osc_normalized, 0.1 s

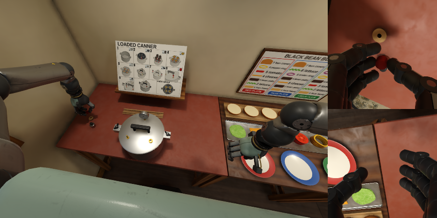R 355 -295 1008, 1 0 -100, 6 100 0, 45, tips 0 -30 145, 23 32 147, 0 32 147, -23 33 147. L 524 581 924, -4 10 -99, 41 -90 -10, 13, tips 0 15 144, 23 -11 145, 0 -16 146, -23 -11 145. Base. Camera 129 13 1588, 59 10 -80, 16 -99 0

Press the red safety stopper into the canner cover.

[0.000, 0.000, 0.000, 0.000, 0.000, 0.000, 0.28, 0.000, 0.000, 0.000, 0.000, 0.000, 0.000, 0.000, 0.000, 0.000, 0.000, 0.000, 0.000, -0.048, -0.133, 0.086, 0.000, 0.000, 0.000, 0.99, 0.000, 0.000, 0.000, 0.000, 0.000, 0.000, 0.000, 0.000, 0.000, 0.000, 0.000, 0.000, 0.000, 0.000, 0.000]
